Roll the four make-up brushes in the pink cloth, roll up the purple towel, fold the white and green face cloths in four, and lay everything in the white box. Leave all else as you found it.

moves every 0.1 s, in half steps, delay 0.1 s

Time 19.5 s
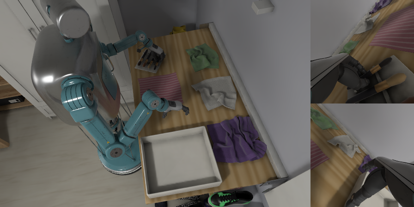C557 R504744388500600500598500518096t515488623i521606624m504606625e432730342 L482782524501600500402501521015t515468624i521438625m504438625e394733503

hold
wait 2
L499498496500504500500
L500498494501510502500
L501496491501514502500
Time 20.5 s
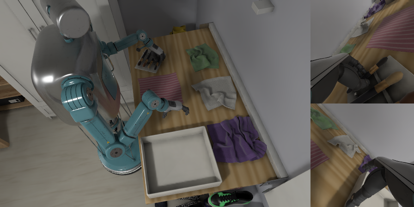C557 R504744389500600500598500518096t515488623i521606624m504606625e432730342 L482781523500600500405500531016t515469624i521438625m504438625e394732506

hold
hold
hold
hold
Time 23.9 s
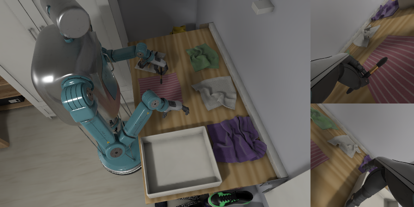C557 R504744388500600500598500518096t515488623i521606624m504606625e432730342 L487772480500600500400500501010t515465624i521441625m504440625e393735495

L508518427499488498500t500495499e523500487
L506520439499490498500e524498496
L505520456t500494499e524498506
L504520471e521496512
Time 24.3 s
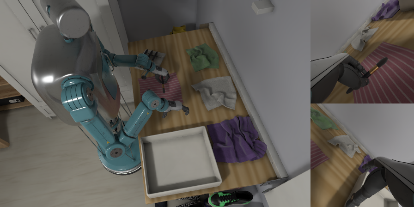C557 R504744388500600500598500518096t515488623i521606624m504606625e432730342 L488776465500600500400500492010t515466624i521441625m504440625e398735493

L504522482t500495498e517498511
L502524487i500502499m500501499e511498507
L501522491t500497498e509498507
L501516496t500496499e508496510
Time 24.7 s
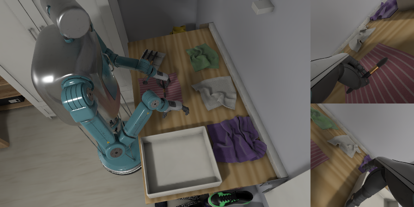C557 R504744388500600500598500518096t515488623i521606624m504606625e432730342 L489781461500600500400500492011t515466624i521440625m504440625e401734495

L500510500500498500500t501492498i500505498m500503499e507498508
Lt501487497i499508498m500504499e503500503
Lt501486495i499509497m500505498
Li499508497
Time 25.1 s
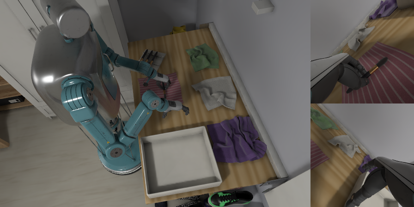C557 R504745388500600500598500518096t515488623i521606624m504606625e432730342 L489782461500600500400500491009t515465624i521441625m504440625e402734496

Lt501489496i500508497
Lt501491497i500506498m501504499
Lt501490497i500507498
L500502500t501489497
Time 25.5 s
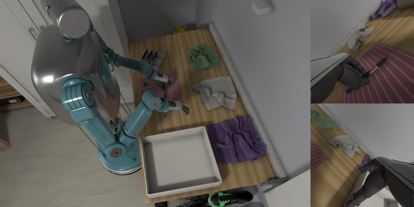C557 R504744388500600500598500518096t515488623i521606624m504606625e432730342 L489782461500600500400500491009t515465624i521441625m504440625e401734496

L500504500
L500506500
Lt501491497i499506498
L500504500i499505498
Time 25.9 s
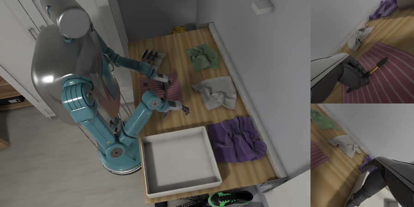C557 R504744388500600500598500518096t515488623i521606624m504606625e432730342 L489783461500600500400500491009t515465624i521441625m505440625e401734496

L500504500t501492498
L498506501m500503499
hold
L501504502
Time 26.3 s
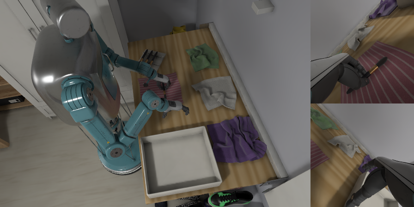C557 R504744388500600500598500518096t515488623i521606624m504606625e432730342 L489784461500600500400500491010t515466624i521441625m504441625e401734496

L501504502
L500500500
Lt501492498i500504499
hold
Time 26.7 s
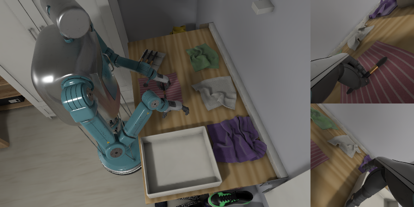C557 R504744388500600500598500518096t515488623i521606624m504606625e432730342 L489784461500600500400500491010t515466624i521441625m504441625e401734496

hold
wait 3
L501500502t500493498i500504499m500502499
Lt500498499i500500499m500499499
Lt500503500i500497500m500496500
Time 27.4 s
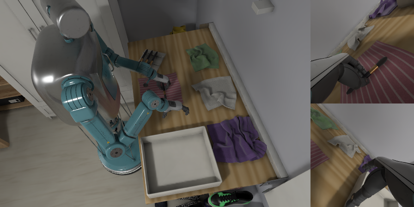C557 R504744388500600500598500518096t515488623i521606624m504606625e432730342 L489784461500600500400500491010t515466624i521440625m504440625e401734496

Lt500505500i500496500m500496500
Lt500505500i500496500m500497500
hold
Lt500501500i500499500
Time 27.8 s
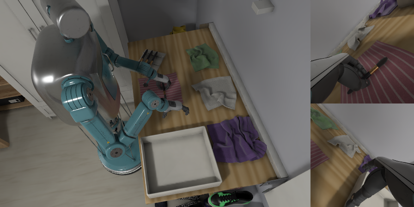C557 R504744388500600500598500518096t515488623i521606624m504606625e432730342 L489784461500600500400500491020t515471624i521436625m504436625e401734496

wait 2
L500492500
L500482500
L501472502
L499468503
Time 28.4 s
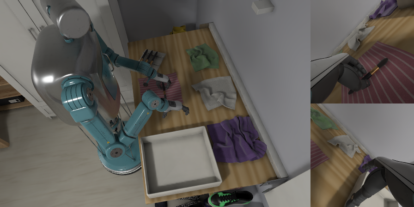C557 R504744388500600500598500518096t515488623i521606624m504606625e432730342 L489781461500600500400500491020t515471624i521436625m504436625e401734497

L498468505501502502500
L496472512m500499500
L492476532500506500500t500501500
L485478554500510500500i500498500m500498500
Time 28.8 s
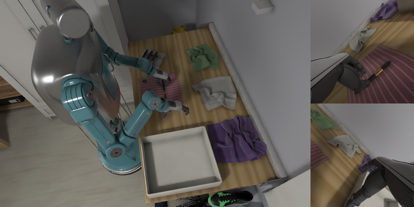C557 R504744388500600500598500518096t515488623i521606624m504606625e432730342 L489775463500600500400500492020t515471624i521436625m504436625e401734500

L480480575500514500500
L477482589500516500500t500502500m500498500
L474484599500518500500
L473488601501520502500
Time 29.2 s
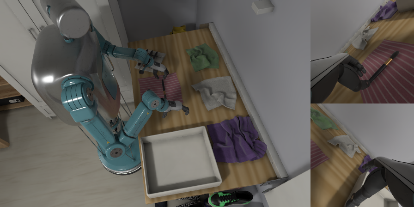C557 R504744388500600500598500518096t515488623i521606624m504606625e432730342 L483771482500600500400500504024t515472624i521434625m504433625e394728517

L476492598501520502500
L478496593500520500500
L479502595500522500500
L477506597498524501500
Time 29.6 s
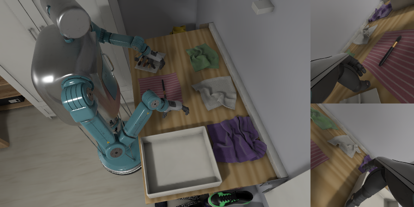C557 R504744388500600500598500518096t515488623i521606624m504606625e432730342 L478770502500600501402500520024t515473624i521434625m504433625e388715535

L477506597498526501500
L479506595500524500500
L501500502500500500500
L499504498
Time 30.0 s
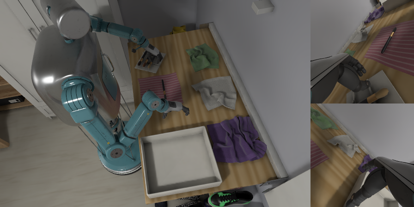C557 R504744388500600500598500518096t515488623i521606624m504606625e432730342 L476770511500600500404500528024t515473624i521434625m504433625e387708542

hold
hold
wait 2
Le493516486
Le484538467
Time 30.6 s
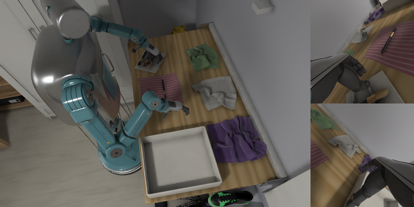C557 R504744388500600500598500518096t515488623i521606624m504606625e432730342 L476770511500600499404500528024t515473624i521434625m504433625e386709541

Le481550452
Le484552442
R500500500 Le486552437
L500500500e491552433
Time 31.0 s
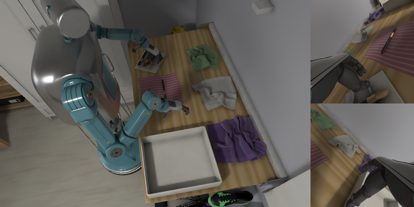C557 R504744388500600500598500518096t515488623i521606624m504606625e432730342 L476770510500600499404500528024t515473624i521434625m504433625e383719530

Le496550429
Le501544425
Le504530446
hold
